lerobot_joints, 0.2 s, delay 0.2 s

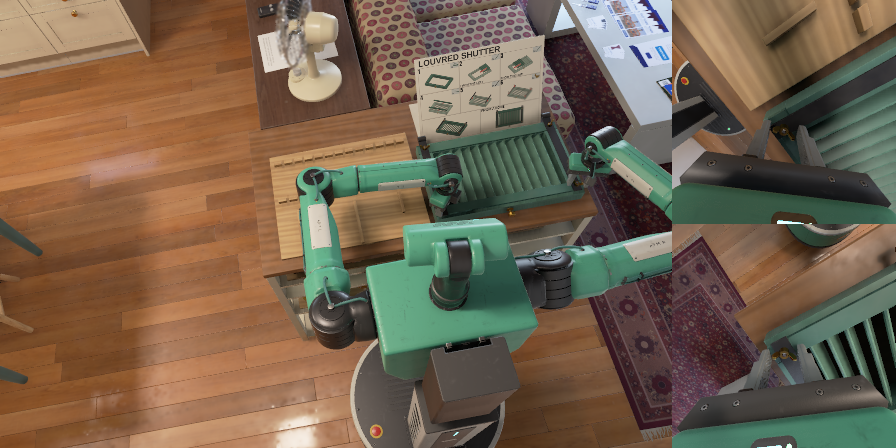R joints 47 90 -57 107 -93 79 -143, 450 -557 68, 1 2 -100, 33 94 2, 39. L joints 82 2 -92 97 -99 88 143, 454 -130 69, 0 -1 -100, 74 -67 0, 39. Torso joints 609. Base. Camera -295 193 1504, 47 1 -88, -16 -98 -10
{"right_j1.pos": 46.9, "right_j2.pos": 89.6, "right_j3.pos": -57.4, "right_j4.pos": 107.1, "right_j5.pos": -92.7, "right_j6.pos": 79.3, "right_j7.pos": -143.1, "right_grip.pos": 35, "left_j1.pos": 81.6, "left_j2.pos": 2.0, "left_j3.pos": -92.1, "left_j4.pos": 97.1, "left_j5.pos": -98.7, "left_j6.pos": 88.0, "left_j7.pos": 143.4, "left_grip.pos": 35, "t1.pos": 609.3, "forward.pos": 0.0, "left.pos": 0.0, "turn_left.pos": 0.0}

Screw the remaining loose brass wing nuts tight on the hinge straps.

{"right_j1.pos": 46.2, "right_j2.pos": 89.3, "right_j3.pos": -56.8, "right_j4.pos": 106.5, "right_j5.pos": -92.3, "right_j6.pos": 79.1, "right_j7.pos": -168.1, "right_grip.pos": 0, "left_j1.pos": 80.5, "left_j2.pos": 1.9, "left_j3.pos": -91.2, "left_j4.pos": 96.9, "left_j5.pos": -99.8, "left_j6.pos": 89.1, "left_j7.pos": 167.7, "left_grip.pos": 0, "t1.pos": 609.4, "forward.pos": 0.0, "left.pos": 0.0, "turn_left.pos": 0.0}
